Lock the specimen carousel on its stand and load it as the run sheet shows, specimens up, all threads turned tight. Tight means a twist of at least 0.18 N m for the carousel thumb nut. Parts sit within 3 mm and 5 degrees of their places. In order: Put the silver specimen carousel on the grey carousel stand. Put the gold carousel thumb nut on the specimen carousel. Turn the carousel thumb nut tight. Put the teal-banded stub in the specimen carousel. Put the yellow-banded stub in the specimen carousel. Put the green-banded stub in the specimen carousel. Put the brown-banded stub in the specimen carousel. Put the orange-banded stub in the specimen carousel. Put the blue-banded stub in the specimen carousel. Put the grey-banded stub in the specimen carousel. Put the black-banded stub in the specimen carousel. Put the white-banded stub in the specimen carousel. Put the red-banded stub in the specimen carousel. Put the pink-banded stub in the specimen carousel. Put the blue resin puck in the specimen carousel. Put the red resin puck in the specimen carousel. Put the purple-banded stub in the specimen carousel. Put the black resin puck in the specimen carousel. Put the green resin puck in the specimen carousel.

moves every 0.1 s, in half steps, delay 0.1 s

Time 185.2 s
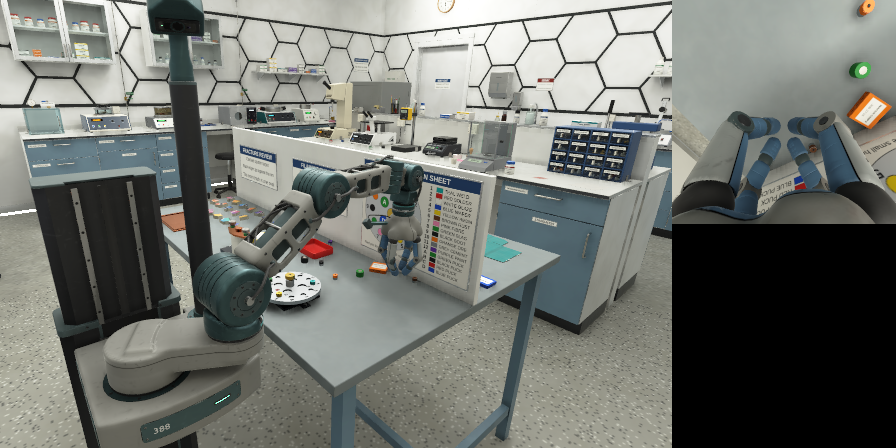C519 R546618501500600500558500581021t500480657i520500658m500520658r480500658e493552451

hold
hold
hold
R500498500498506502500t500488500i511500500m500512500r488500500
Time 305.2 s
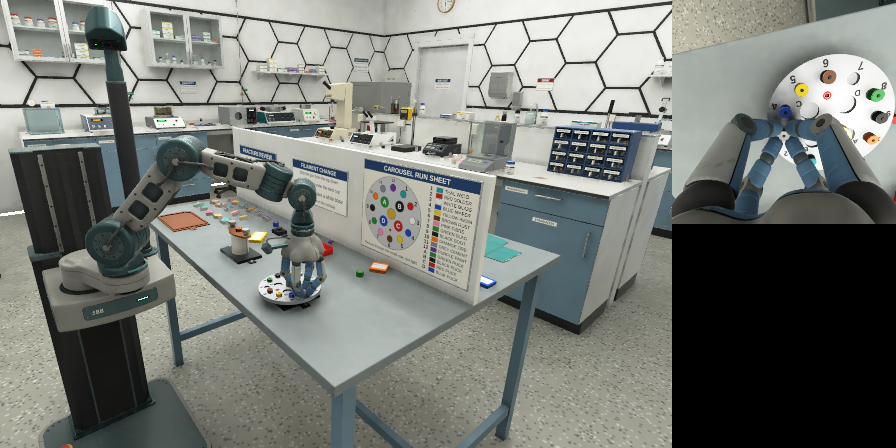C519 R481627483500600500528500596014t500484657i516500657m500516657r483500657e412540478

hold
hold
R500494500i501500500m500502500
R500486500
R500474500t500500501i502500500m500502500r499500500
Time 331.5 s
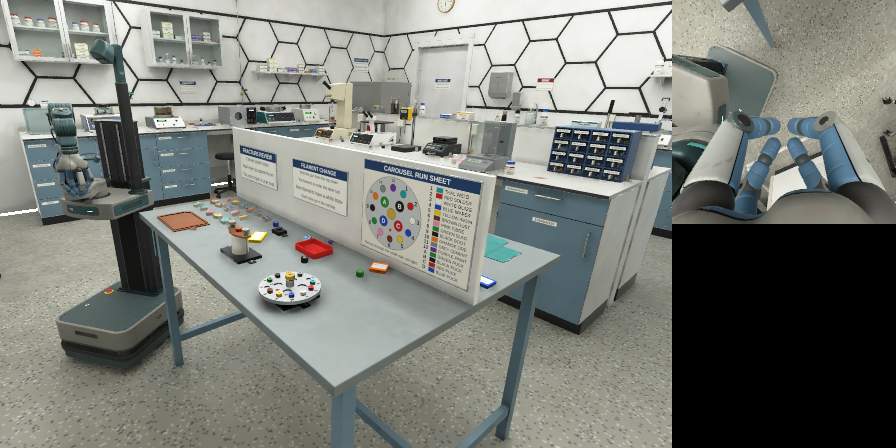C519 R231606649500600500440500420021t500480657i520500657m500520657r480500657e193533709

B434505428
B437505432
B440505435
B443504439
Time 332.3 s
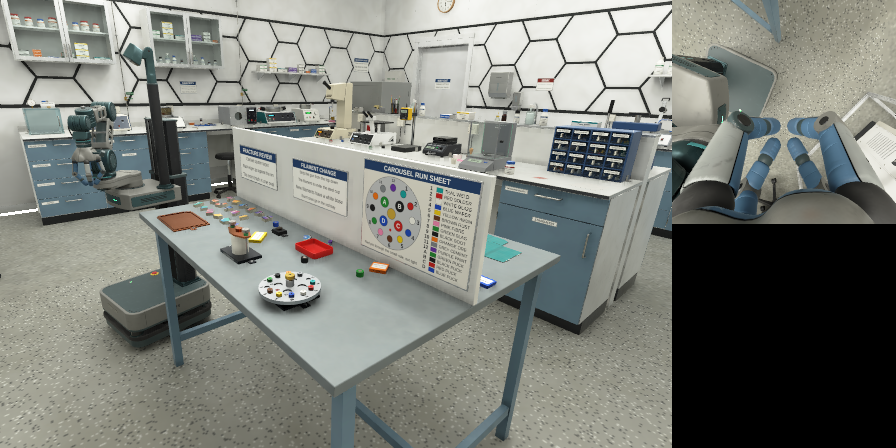C519 R219606693500600500412500452021t500480657i520500657m500520657r480500657e208533764

R502500500 B466502467
B471501473
B476501479
B482501485
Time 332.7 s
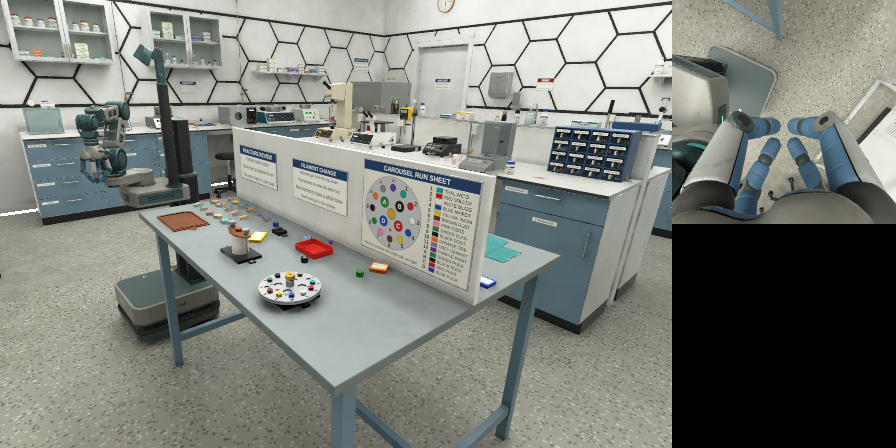C519 R219606705500600500407500463021t500480657i520500657m500520657r480500657e217533778

R500500498500498500500 B488501490
B493501496
B497500499
B495500499
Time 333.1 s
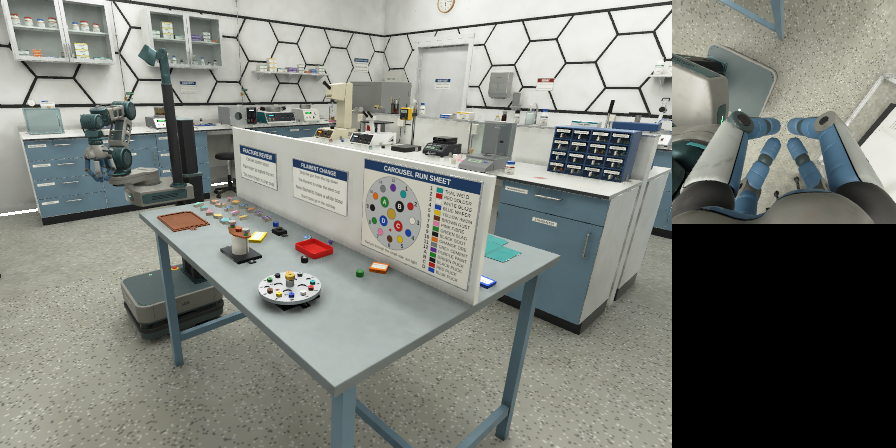C519 R221606711500600500406500466021t500480657i520500657m500520657r480500657e221533783

B488501498
B480501499
B473500504
B466500508
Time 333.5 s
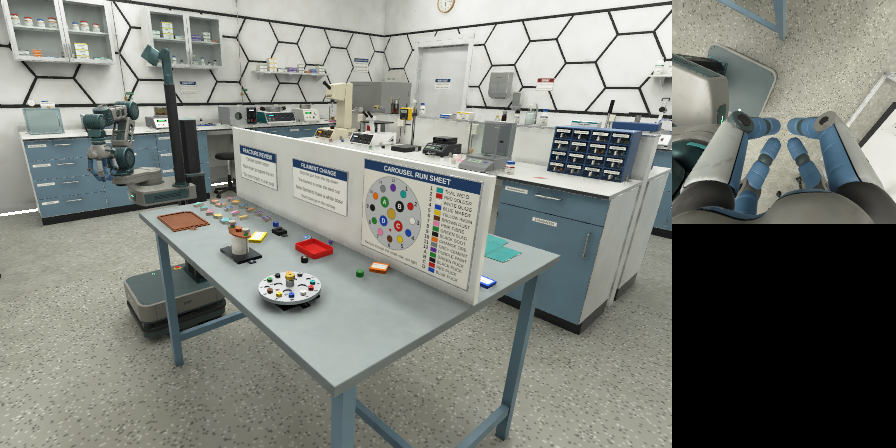C519 R223606715500600500405500468021t500480657i520500657m500520657r480500657e225533786

B460500508
B454499508
B449499508
B445499506
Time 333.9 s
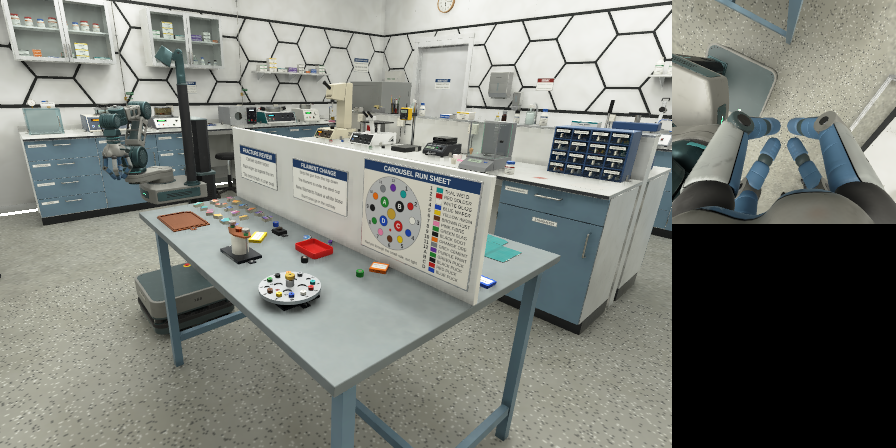C519 R237606725500600500405500467021t500480657i520500657m500520657r480500657e238533797

B440499505
B436498505
B434498504
B432498501
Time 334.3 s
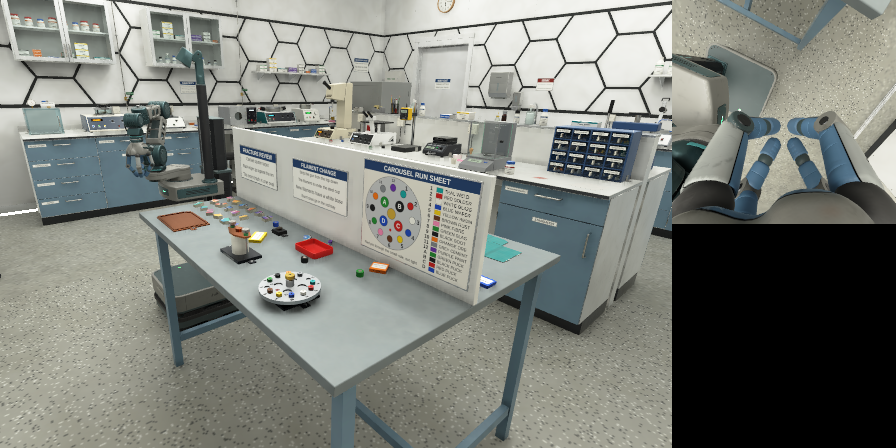C519 R255606739500600500406500467021t500480657i520500657m500520657r480500657e259533814

B430499499
B428499499
B428499499
B430499499
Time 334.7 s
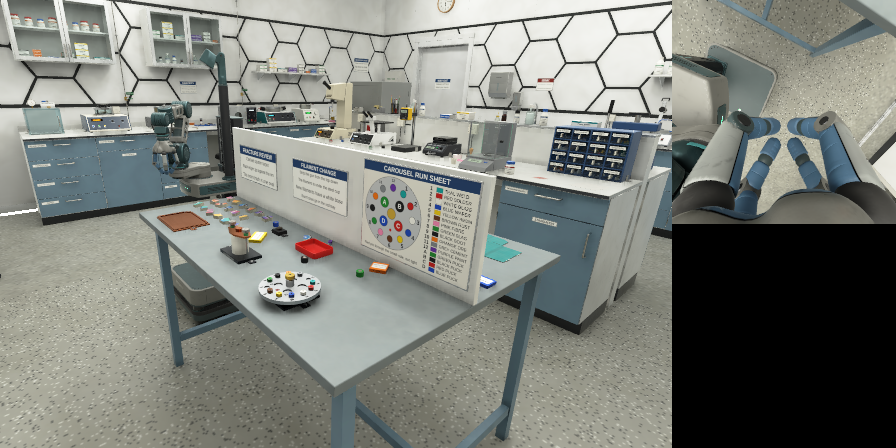C519 R282606762500600500406500466021t500480657i520500657m500520657r480500657e282533833

B431499498
B433499498
B436499497
B439499497
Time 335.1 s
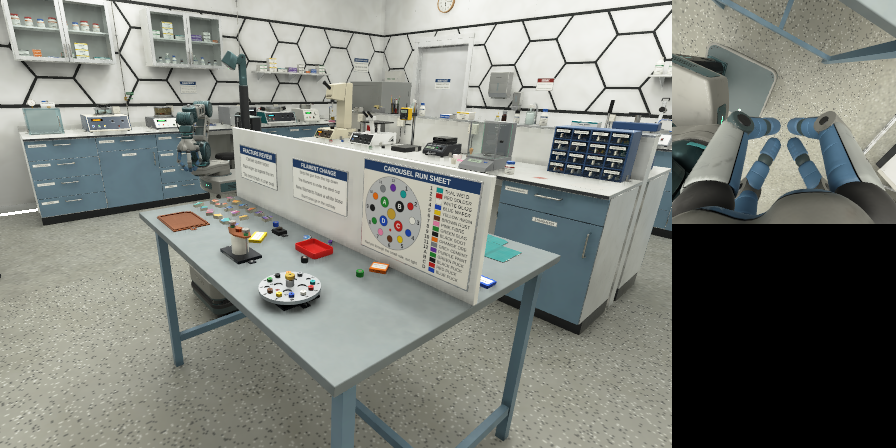C519 R306606781500600500406500466021t500480657i520500657m500520657r480500657e306533853

B443499497
B448499497
B453499497
B459500498
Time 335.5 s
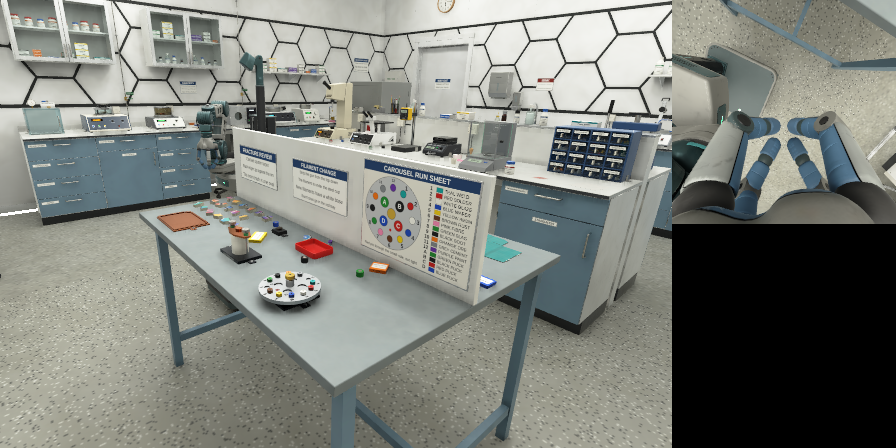C519 R325606798500600500406500466021t500480657i520500657m500520657r480500657e325533869

B465500498
B471500499
B478500499
B485500499
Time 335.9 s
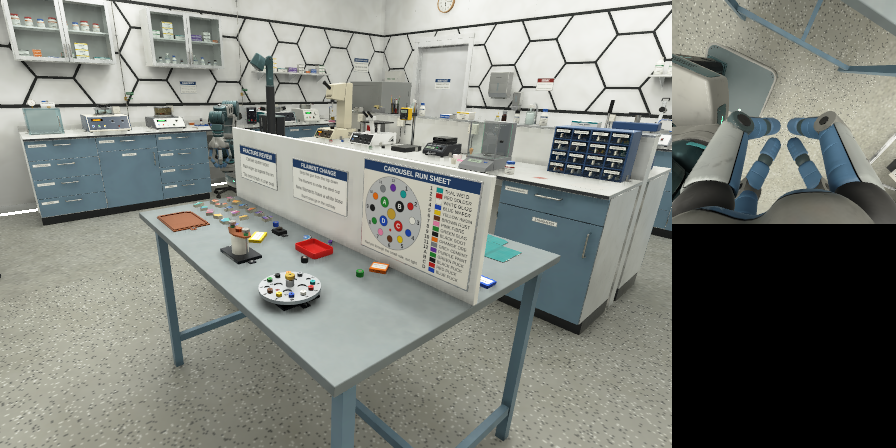C519 R337606808500600500406500467021t500480657i520500657m500520657r480500657e338533880

B492499500
hold
hold
hold
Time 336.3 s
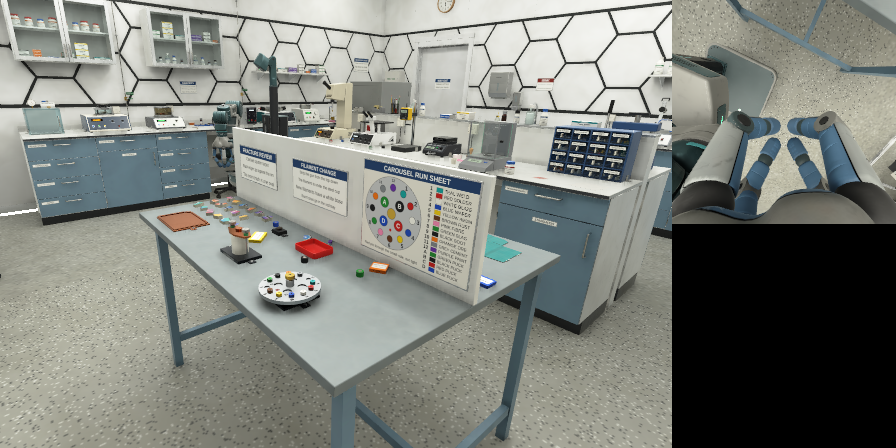C519 R340606811500600500406500467021t500480657i520500657m500520657r480500657e341533883

hold
R508500501 B500500500
R522500500
R555500501
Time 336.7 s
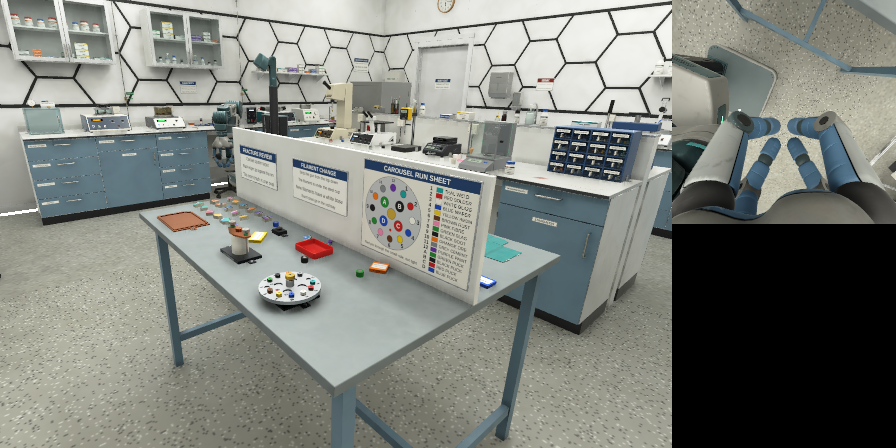C519 R340606811500600500406500467021t500480657i520500657m500520657r480500657e341533882

R585500500
R613500499
R628500501
R634500502
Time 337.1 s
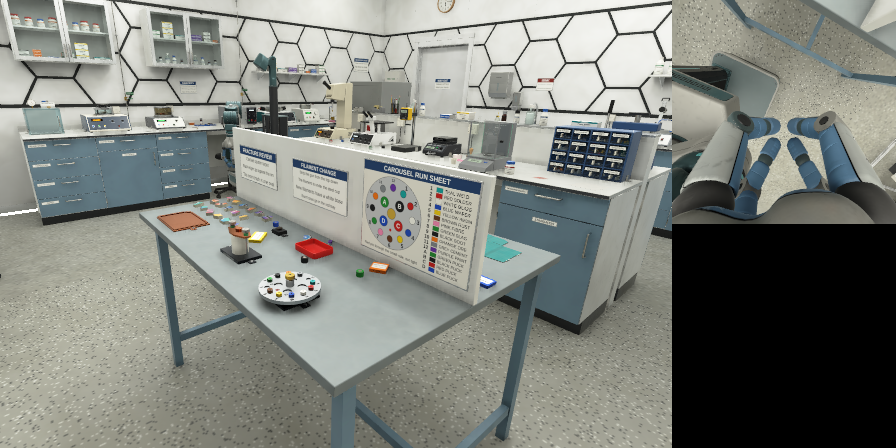C519 R357606810500600500405499467021t500480657i520500657m500520657r480500657e342534881

R634500502
R634500500
R634500500
R636500500
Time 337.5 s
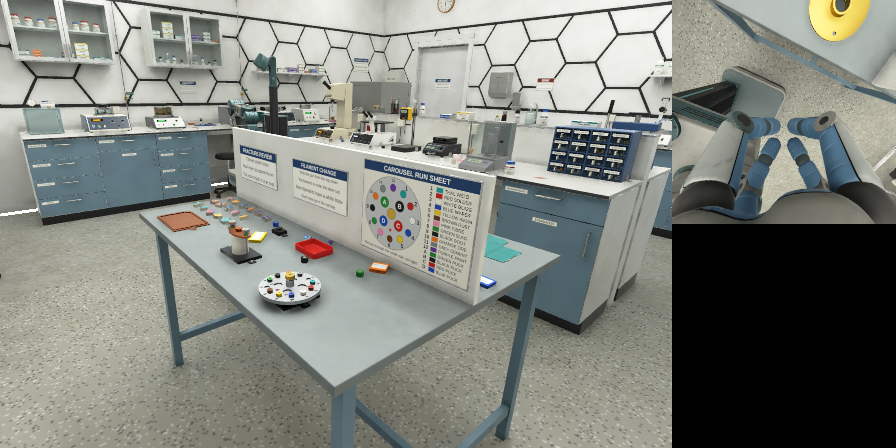C519 R385607811499600500406499467021t500480657i520500657m500520657r480500657e349530872

R636500500
R634500500
R634498500
R636500500
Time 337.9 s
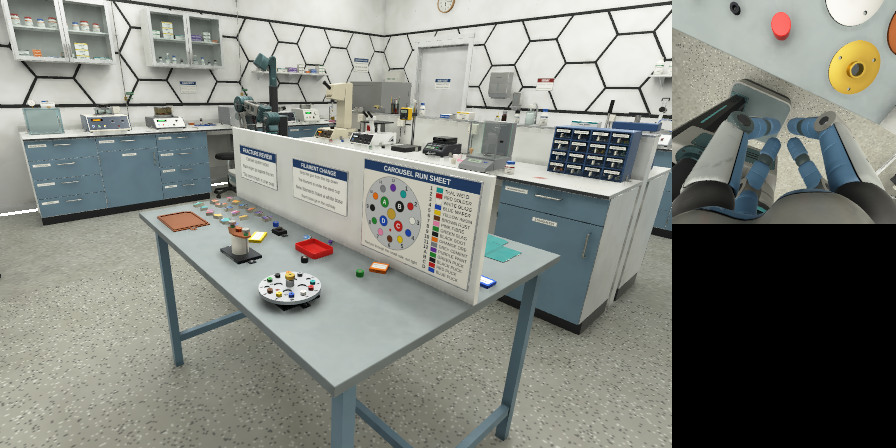C519 R414607810499600500406499467021t500480657i520500657m500520657r480500657e365525860

R636500500
R636502500
R635506498
R635522498
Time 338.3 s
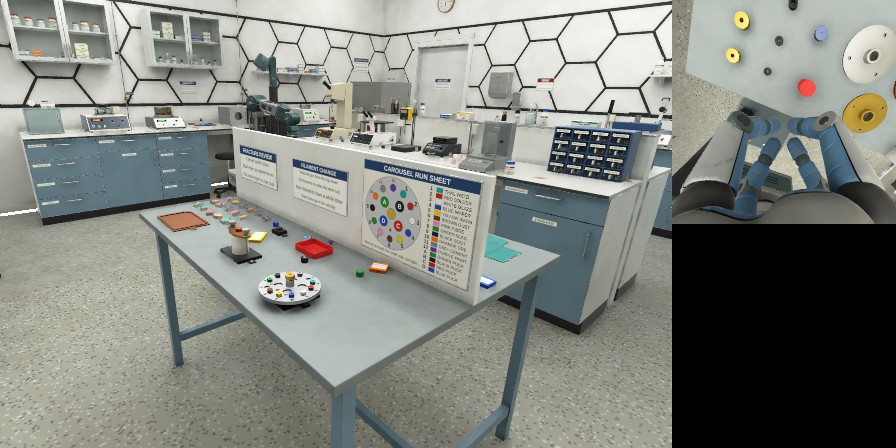C519 R442606811499600500405499467021t500480657i520500657m500520657r480500657e386523851

R635542498
R633552498
R632552498
R621536498
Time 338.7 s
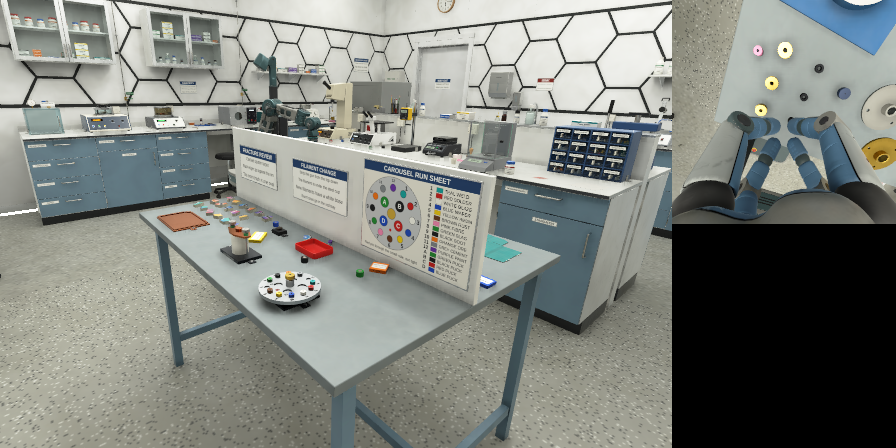C519 R471614811499600500406499467021t500480657i520500657m500520657r480500657e411530844

R603516497
R566504497
R534502496
R513500496
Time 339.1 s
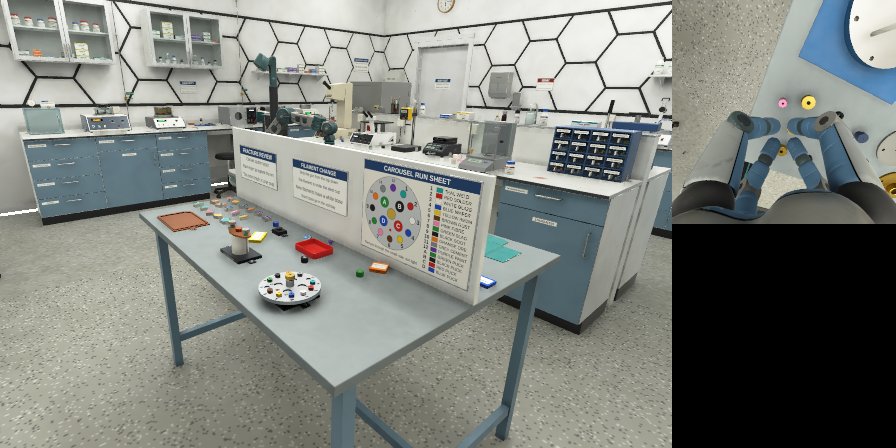C519 R492618811499600500406499467021t500480657i520500657m500520657r480500657e429541842

R504498497
hold
hold
hold
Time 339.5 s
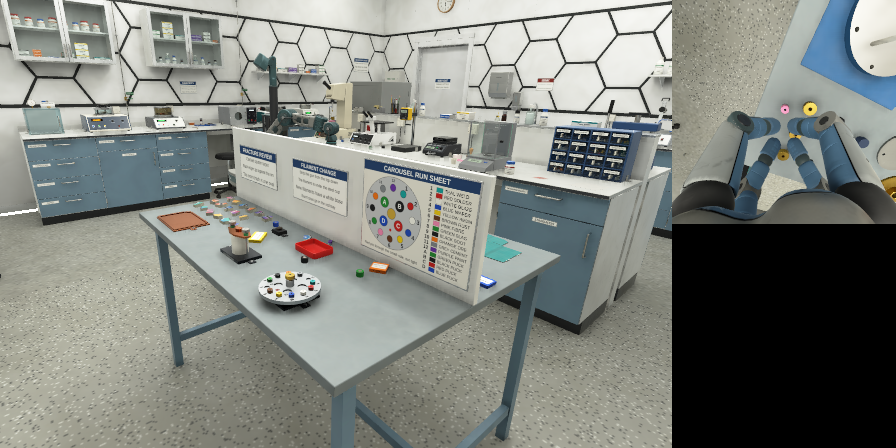C519 R494618810500600500406500467021t500480657i520500657m500520657r480500657e430542842

R505506495
R513514492
R516534489
R514550489
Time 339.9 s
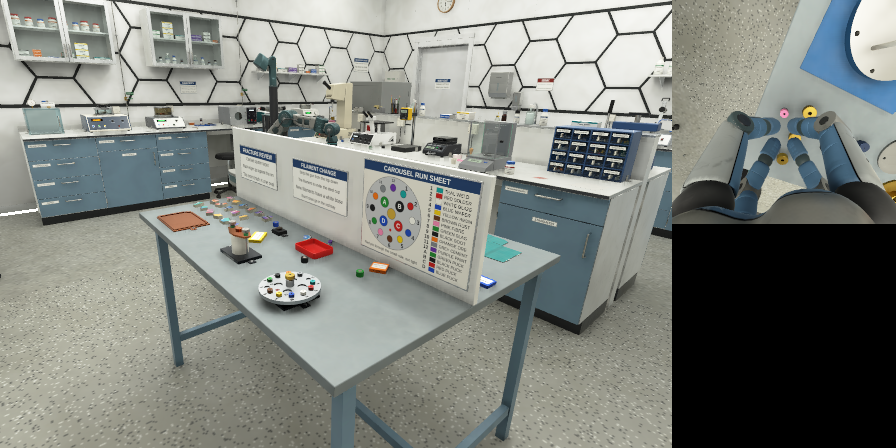C519 R495620809500600500406500467021t500480657i520500657m500520657r480500657e431543841

R509558494
R502556498
R498540500
R500520500
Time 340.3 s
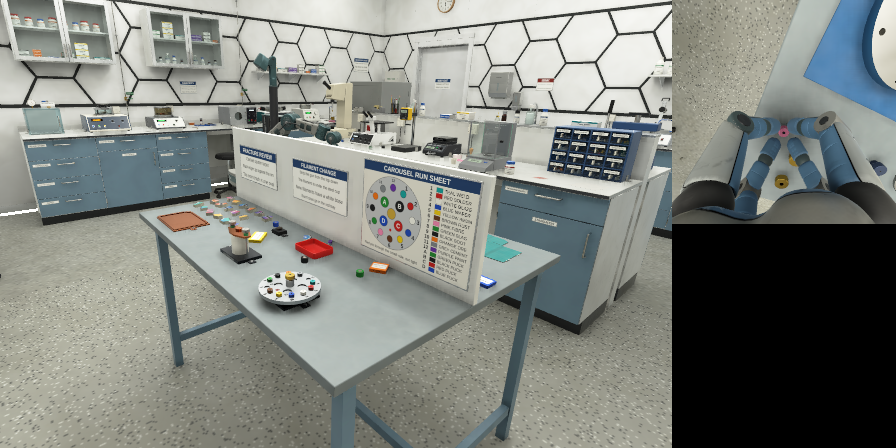C519 R497632808500600500406500467021t500480657i520500657m500520657r480500657e435548839

hold
R500502502
R498500500502500500500
hold
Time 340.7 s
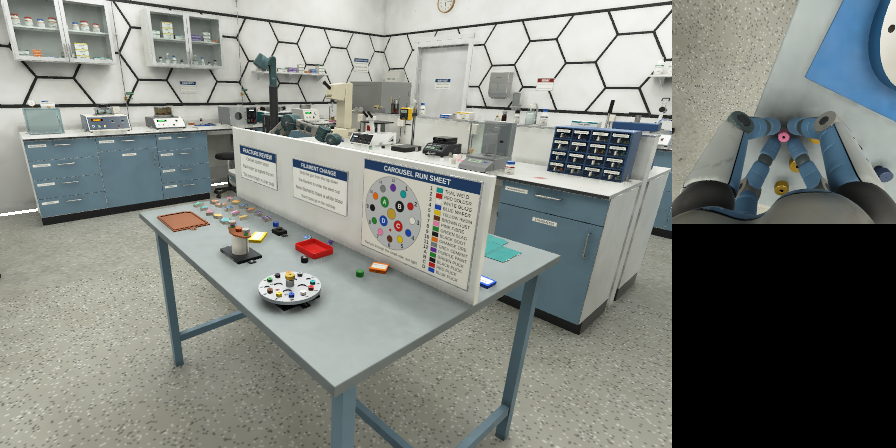C519 R497634808500600500406500467021t500480657i520500657m500520657r480500657e435548839

R500498498500500500500
hold
R500500502
Rt500504500i496500500m500495500r505500500
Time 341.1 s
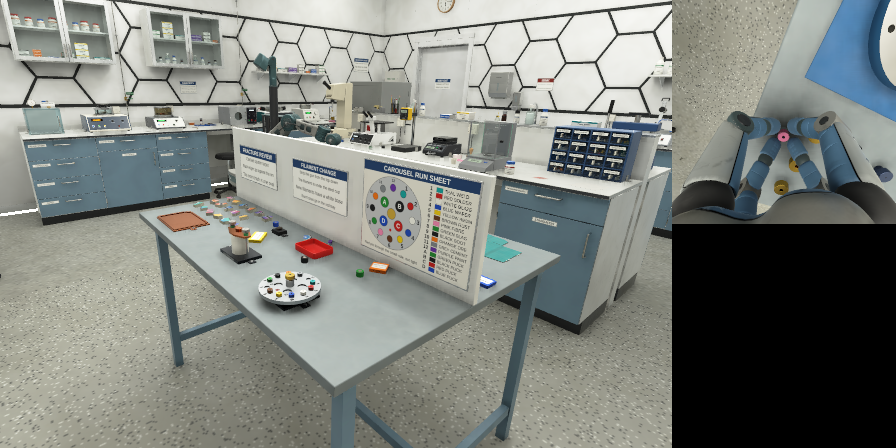C519 R497634808500600500406500467021t500480657i520500657m500520657r480500657e435548838

hold
Rt500505500i495500500m500495500r505500500
Rt500505500i495500500m500495500r505500500
Rt500501499i499500499m500498499r502500499
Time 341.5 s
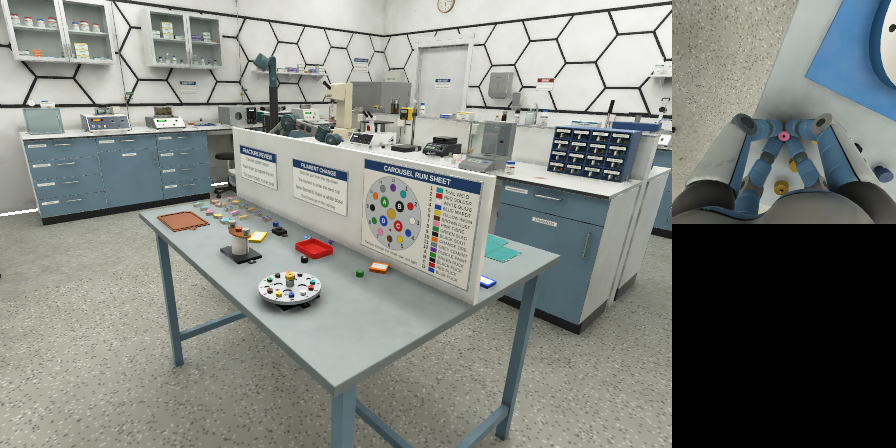C519 R497634808500600500406500467013t500484658i516500658m500516658r484500658e435548838

Rt500503498i495500497m500494497r506500497
Rt500506496i491500494m500490494r510500494
Ri491500496r509500495
Ri492500496
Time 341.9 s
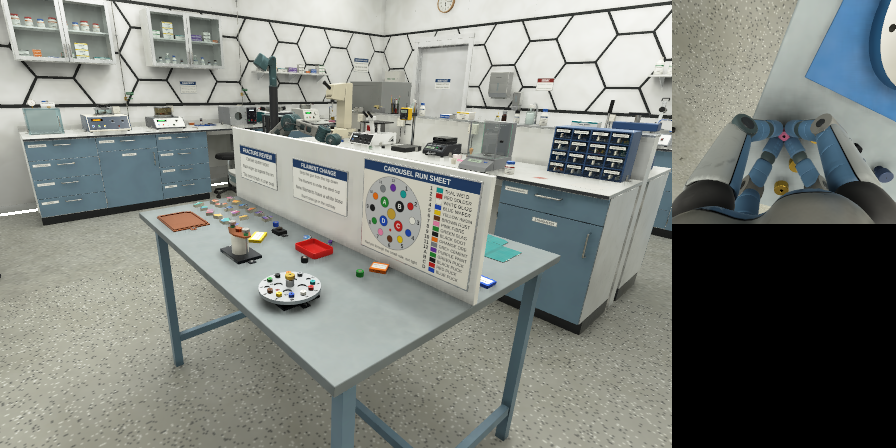C519 R497634808500600500406500467011t500485657i515500657m500514657r486500657e435548838

Rt500505498
hold
R500498500
R500490500
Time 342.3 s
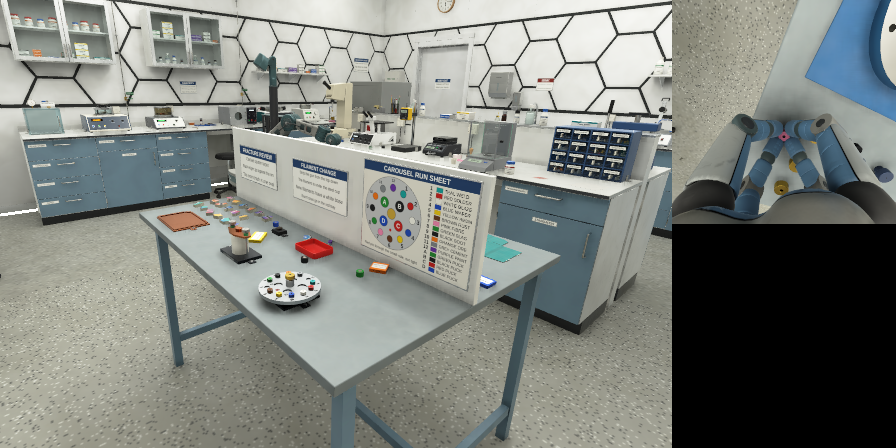C519 R497634808500600500406500467011t500485657i515500657m500514657r486500657e435548838

R500478500
R498452500
R492432501
R473430498500498500500
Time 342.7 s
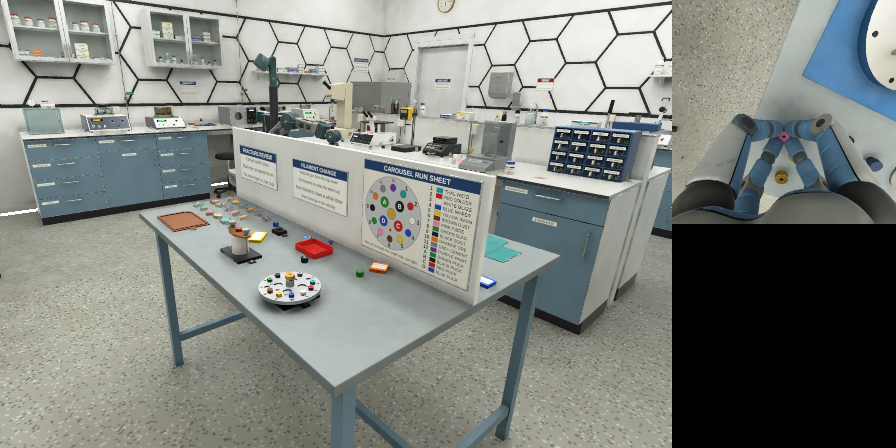C519 R497627808500600500406500467011t500485657i515500657m500514657r486500657e434547839

R448444492500494500500
R415468488500490500500
R388486484500488500500
R373496482500488502500
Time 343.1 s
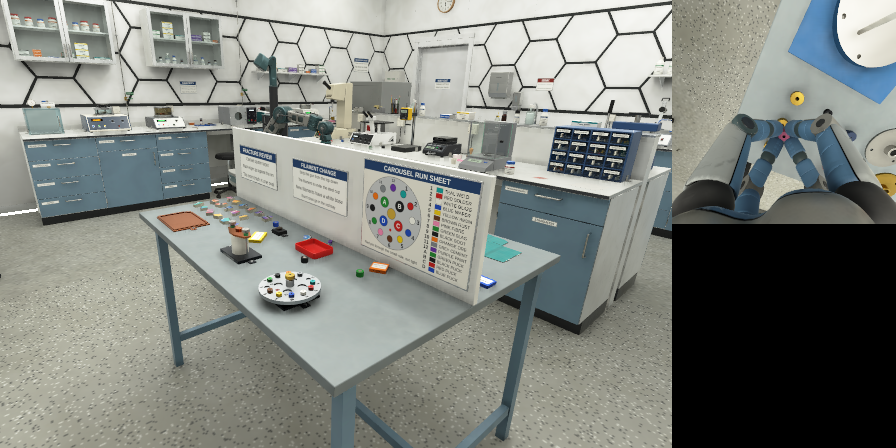C519 R483617806501600500407500462011t500485657i515500657m500514657r486500657e424538840

R369500483502486502500
R368500483502486502500
R365500482500486502500
R367500481500486502500
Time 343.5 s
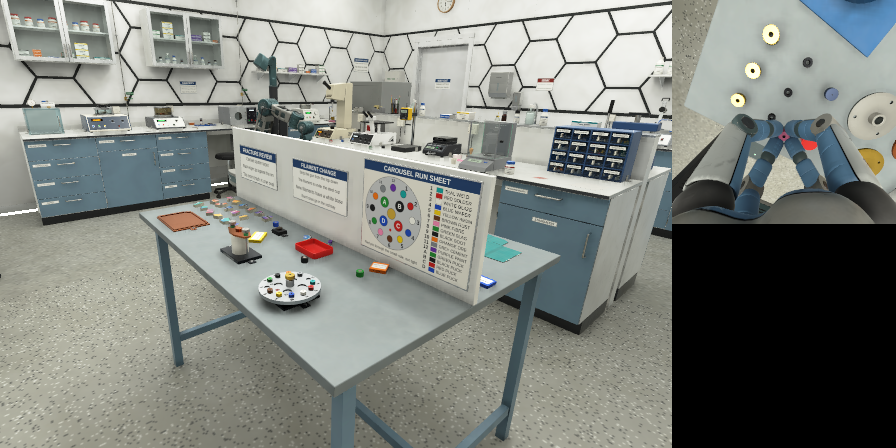C519 R456617803501600500412501453011t500485657i515500657m500514657r486500657e402528841

R369500483500486502500
R368500483502488502500
R367500481502488502500
R367500481500486502500
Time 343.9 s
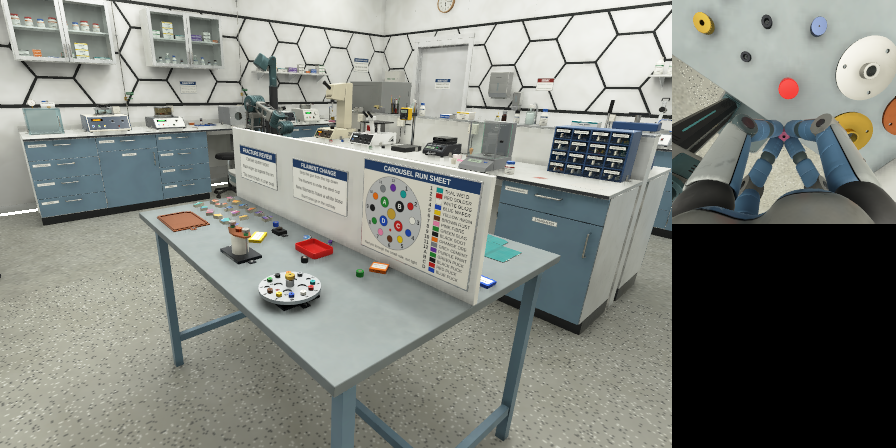C519 R428617799501600500417501445011t500485657i515500657m500514657r486500657e381524844

R368500483500486502500
R368500483500486502500
R367500481500486502500
R369500481500486502500
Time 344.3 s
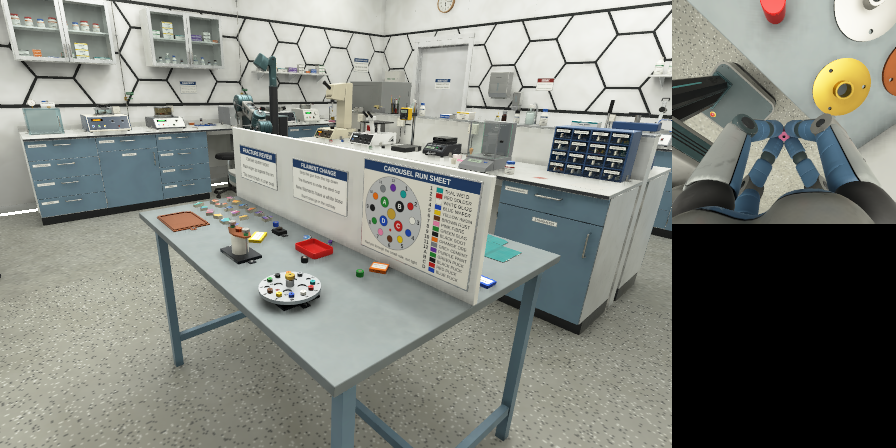C519 R399617796501600500423500436011t500485657i515500657m500514657r486500657e364523850

R369500483500486502500
R368500483500486502500
R367498481500488502500
R369500481500488502500
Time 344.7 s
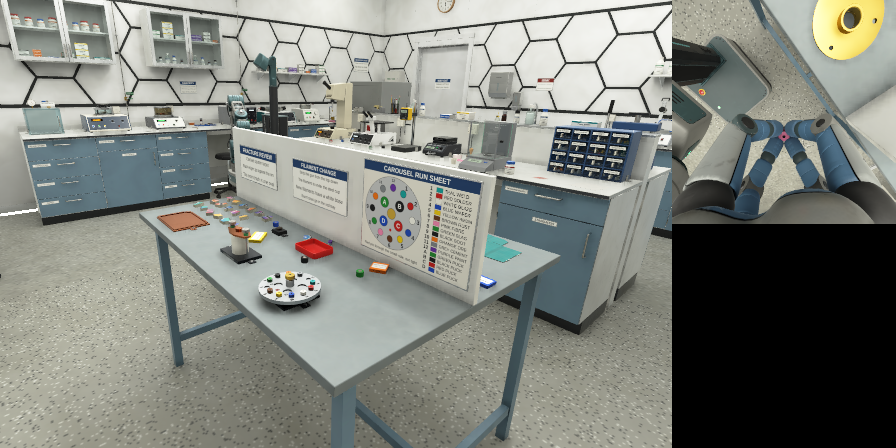C519 R371617792500600500430500429011t500485657i515500657m500514657r486500657e351524855

R369500481500486500500
R369500481500486500500
R369500483500486502500
R384500485500488502500
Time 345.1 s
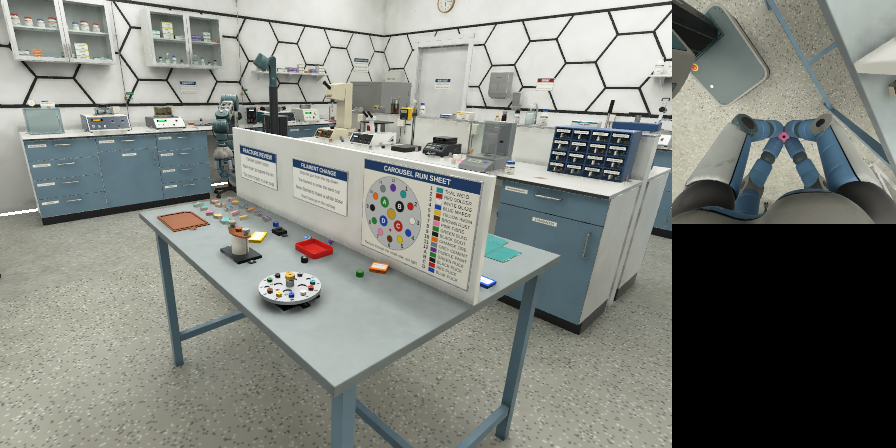C519 R343617789501600500437501422011t500485657i515500657m500514657r486500657e343524855

R402500486498490502500
R434500491498492502500
R465500496
hold
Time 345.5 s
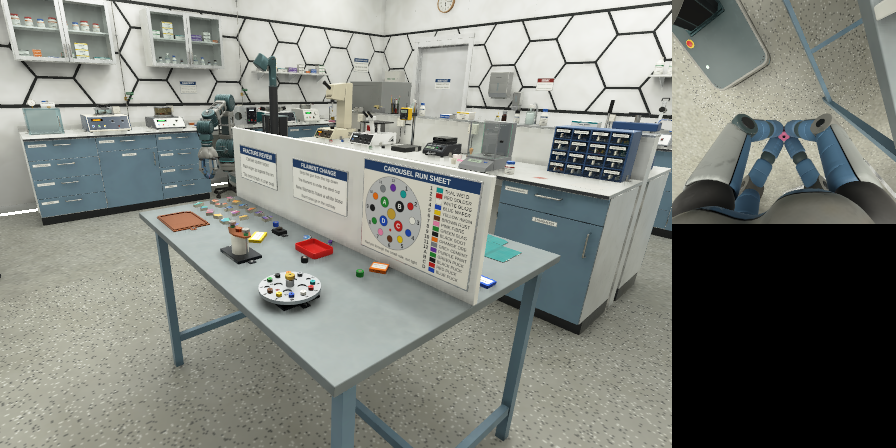C519 R325617786500600500443500418011t500485657i515500657m500514657r486500657e336523852

R498500500
R500500500
hold
hold
B504500500
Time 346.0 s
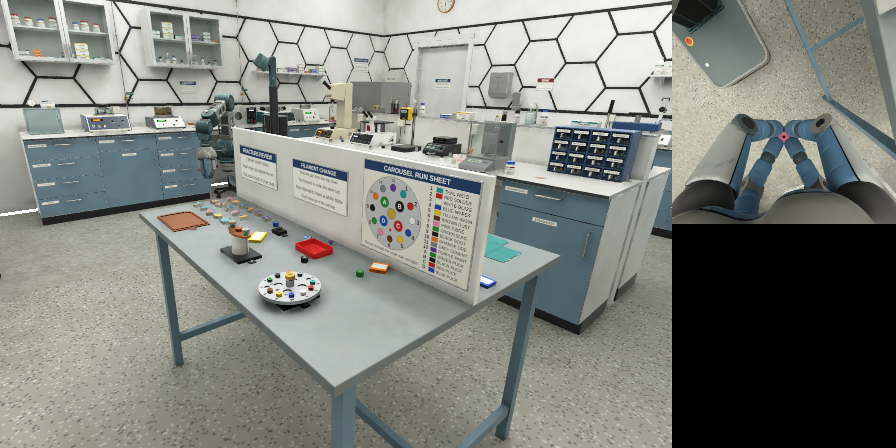C519 R324617786500600500443500418011t500485657i515500657m500514657r486500657e336523851

B510500500
B518500500
B525500500
Rt500505497m500492496r508499496 B532500501
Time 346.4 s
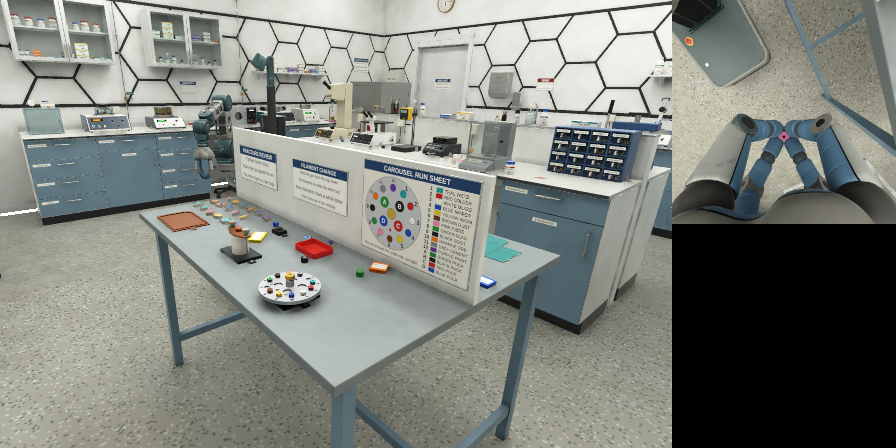C519 R320617783499600500443499418011t500485657i515500657m500514657r486500657e333523849

B539500501
B545500501
B550500501
B555500501
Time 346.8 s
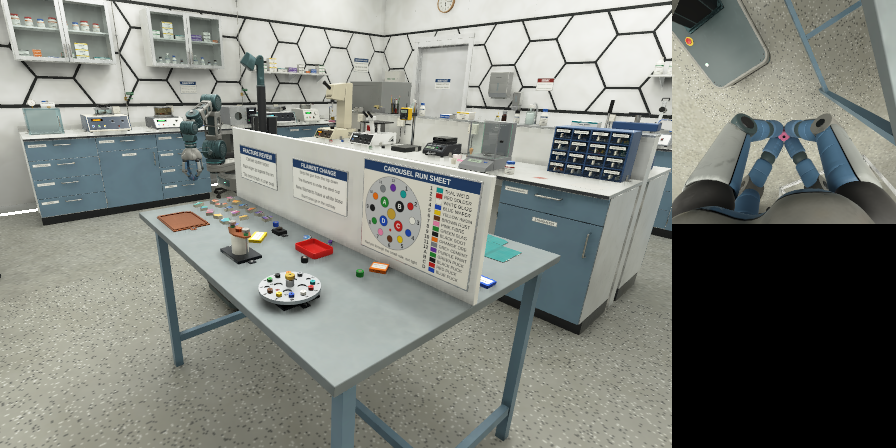C519 R306617771500600500443500418011t500485656i515500657m500514657r486500657e320523838

B560500500
B564500500
B567500500
B569500501
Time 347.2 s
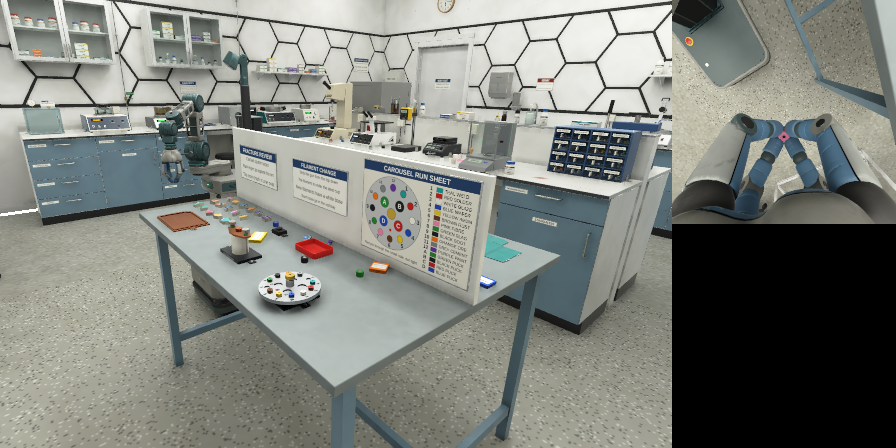C519 R285617754500600500443500418011t500485656i515500657m500514657r486500657e300523822

B570500501
B570500501
B570500500
B570500500
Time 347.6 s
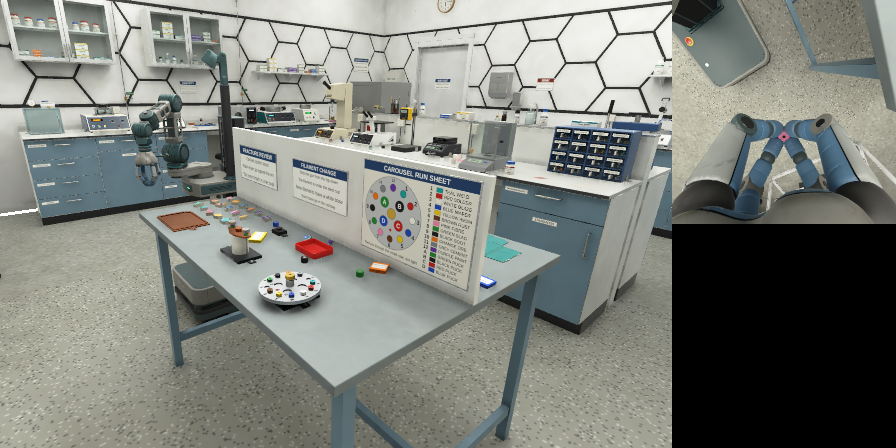C519 R264617737500600500443500418011t500485656i515500657m500514657r486500657e276523802

B569500501
B566500501
B562500501
B559500500
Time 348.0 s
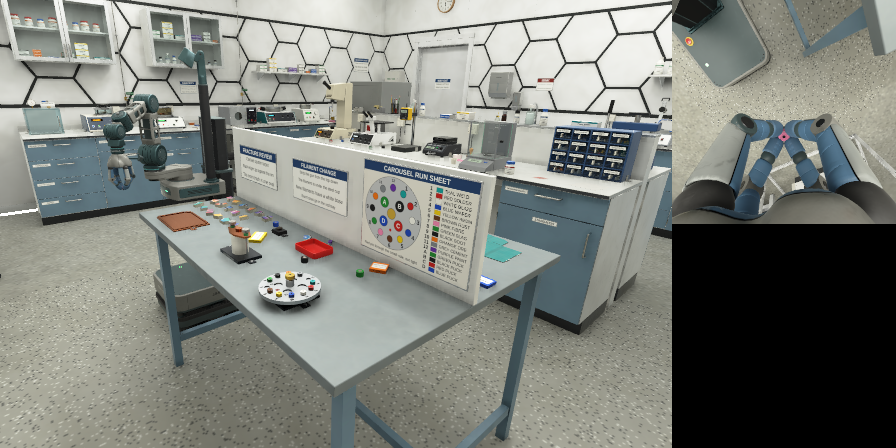C519 R239618715500600500443500418011t500485656i515500657m500514657r486500657e253523783

B554500500
B549500500
B543500500
B537500500
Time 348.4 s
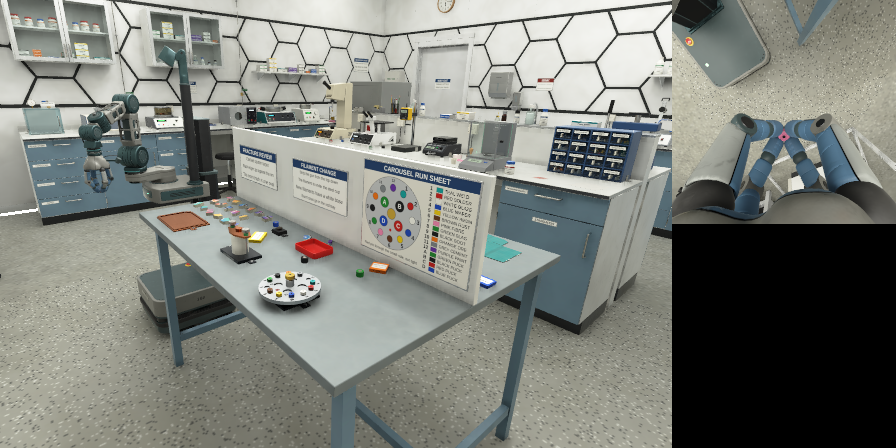C519 R221617700500600500443500418011t500485656i515500657m500514657r486500657e234523767

B531500500
B524500501
B516500501
B508500500
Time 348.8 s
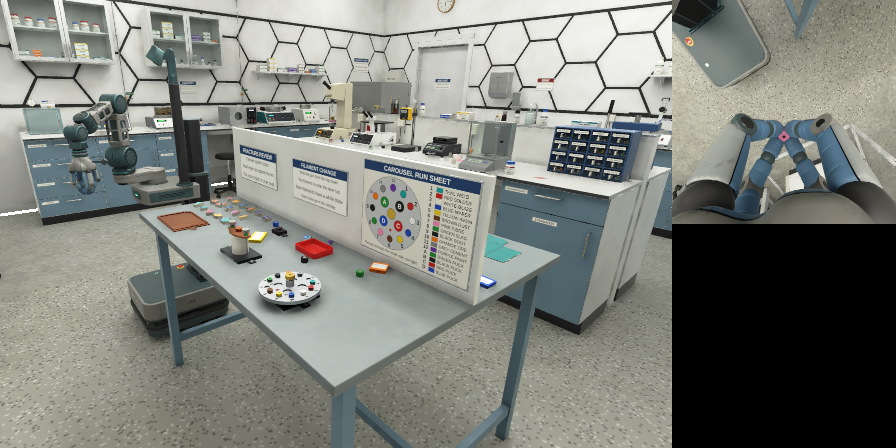C519 R211618692500600500443500418011t500485656i515500657m500514657r486500657e223523758

B504500501
B505500505
B510500511
B516500519
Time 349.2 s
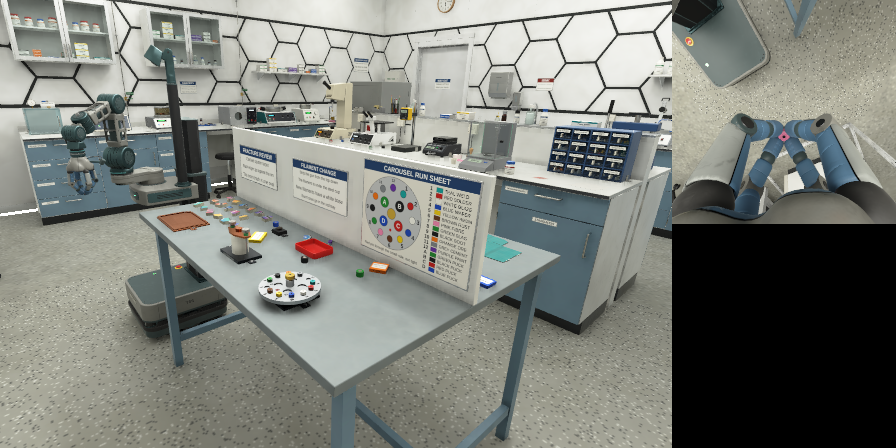C519 R210617691500600500444500417011t500485656i515500657m500514657r486500657e221523756

B522501526
B528501533
R502500500 B534501538
Rt500505498i492499496r509499495 B539502543
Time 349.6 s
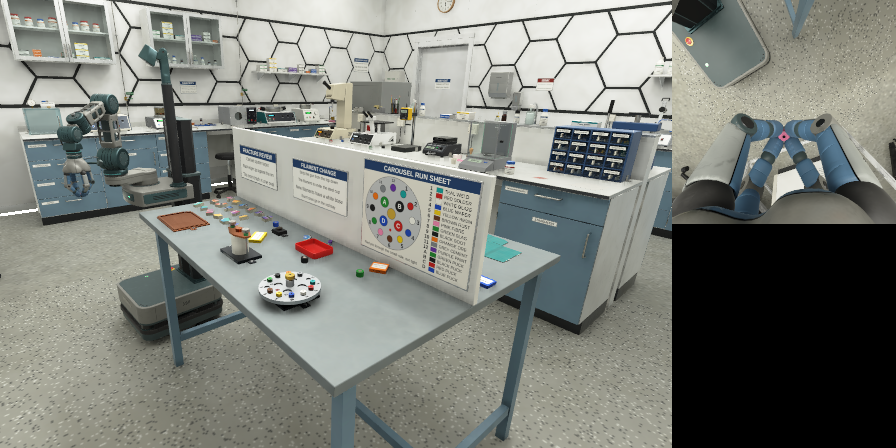C519 R212617682500600500450500413011t500485656i515500657m500514657r486500657e218523748

B543502550
B548503554
R500500498 B552503558
Ri492499497r509499496 B556503563
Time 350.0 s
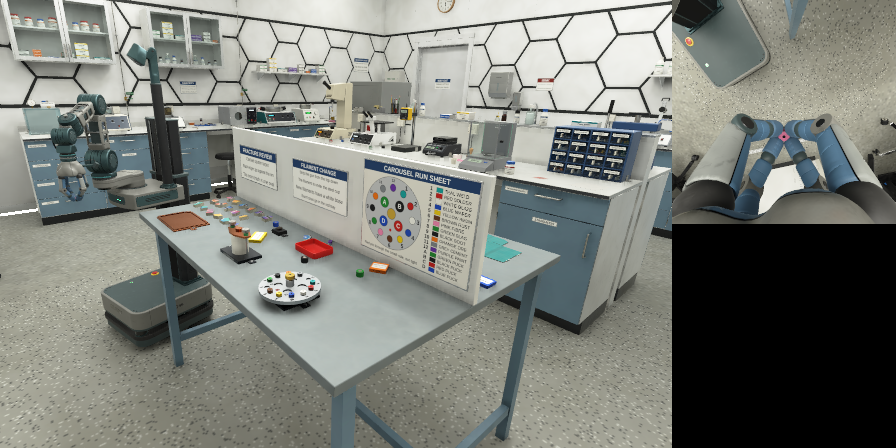C519 R218617661500600500466500406011t500485657i515500657m500514657r486500657e213523730

Ri492499497r509499496 B560504566
Ri492499496r509499496 B563504571
B566505574
B568505576
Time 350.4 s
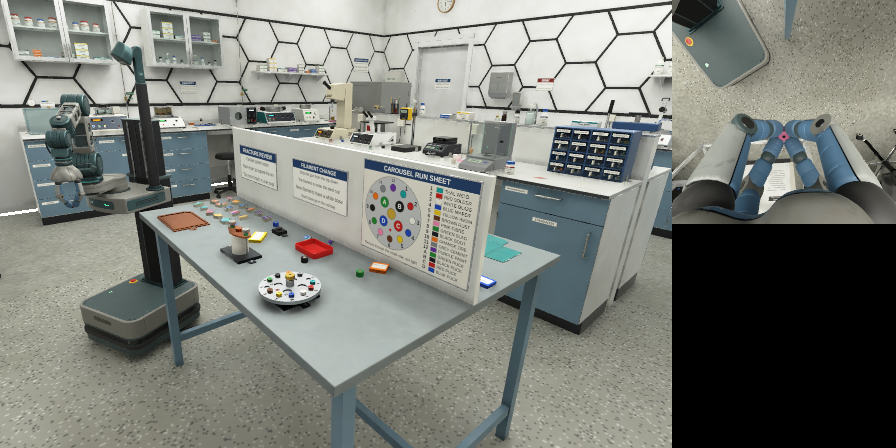C519 R228617641500600500484500401011t500485657i515500657m500514657r486500657e210523705

R502500500 B570506578
B571506579
B572506580
Ri492499496r509499495 B572506579
